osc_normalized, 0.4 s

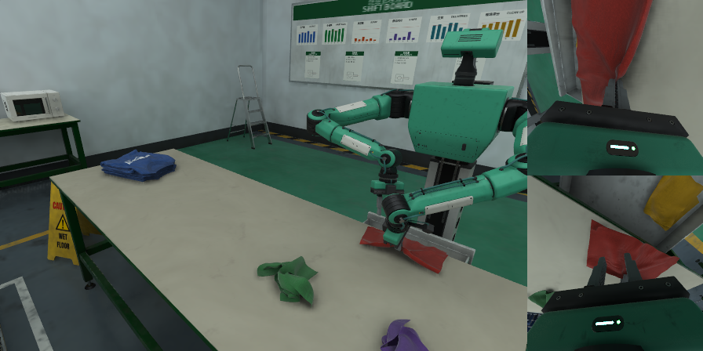R 491 -73 895, 18 15 -97, -65 76 -1, 34. L 588 26 836, -47 0 -88, 88 -2 -47, 2. Base. Camera 1563 296 1459, -67 -64 -37, -69 72 0

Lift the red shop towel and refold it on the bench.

[0.016, 0.178, 0.065, 0.010, -0.067, -0.410, 0.23, 0.080, -0.004, 0.069, -0.002, 0.098, 0.000, 0.98, 0.000, 0.000, 0.000]
